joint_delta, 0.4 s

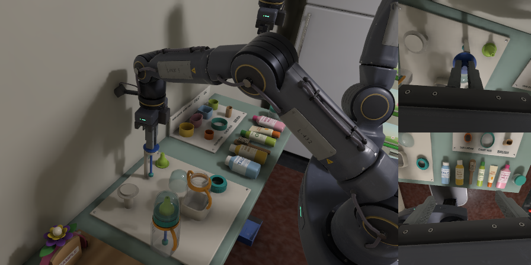R joints -6 2 7 95 -20 88 15, 376 -239 361, 0 0 -100, 0 -100 0, 110. L joints -22 62 -4 55 -16 70 27, 603 16 135, 0 0 -100, 0 -100 0, 11. Torso joints 535. Camera 315 700 676, 19 -81 -56, -96 -28 9

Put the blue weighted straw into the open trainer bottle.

L500499500495500506499495
